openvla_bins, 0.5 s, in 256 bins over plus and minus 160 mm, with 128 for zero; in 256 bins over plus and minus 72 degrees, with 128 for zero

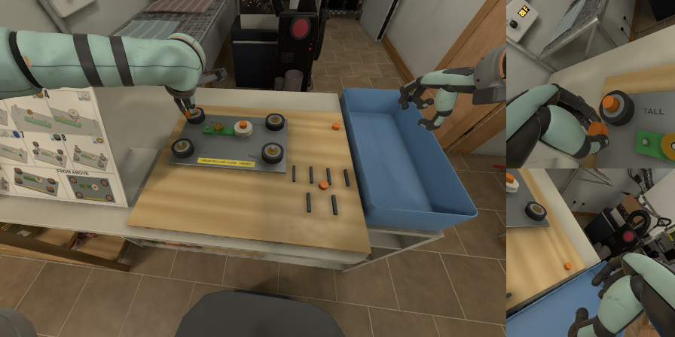R 310 -100 376, 3 57 82, -22 -80 56, 22, tips 13 16 90, 14 63 91, 5 37 62. L -175 -155 531, 3 56 83, 65 62 -44, 14, tips 13 -26 104, 18 -52 105, 4 -53 105. Base. Head 7 42. Camera 445, -3 -57 -82

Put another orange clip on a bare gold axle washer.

128 128 128 128 128 128 68 128 128 128 128 128 128 128 128 128 112 177 100 129 136 139 1 128 128 128 128 128 128 128 128 128 128 128 128 128 128
